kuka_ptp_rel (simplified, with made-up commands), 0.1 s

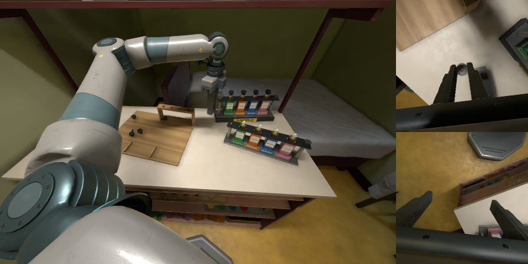R joints 117 58 -92 127 -65 98 -109, 439 -283 258, 0 0 -100, 0 100 0, 128. L joints 107 49 -96 104 -78 94 147, 588 283 193, 0 0 -100, 100 3 0, 23. Torso joints 685. Base. Head 34 44. Camera 123 46 554, 59 40 -70, 56 -83 0

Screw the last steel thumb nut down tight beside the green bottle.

L: PTP_REL {A1 -0.06, A2 -3.22, A3 -0.43, A4 -2.65, A5 0.10, A6 -0.41, A7 3.20}
L: GRIP(0.4)
